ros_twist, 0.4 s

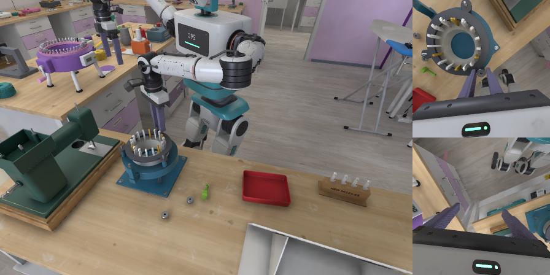R 375 -333 303, 0 0 -100, 0 100 0, 128. L 418 119 161, 0 0 -100, -3 -100 0, 30. Base. Camera 744 759 685, -52 -57 -64, -75 66 2

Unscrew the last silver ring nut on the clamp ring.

right_twist: {linear: {x: 0.000, y: 0.000, z: 0.000}, angular: {x: 0.00, y: 0.00, z: 0.00}}
right_gripper: {position: 0.128}
left_twist: {linear: {x: 0.000, y: 0.000, z: 0.000}, angular: {x: -0.02, y: -0.01, z: -0.01}}
left_gripper: {position: 0.000}
cmd_vel: {linear: {x: 0.000, y: 0.000}, angular: {z: 0.000}}
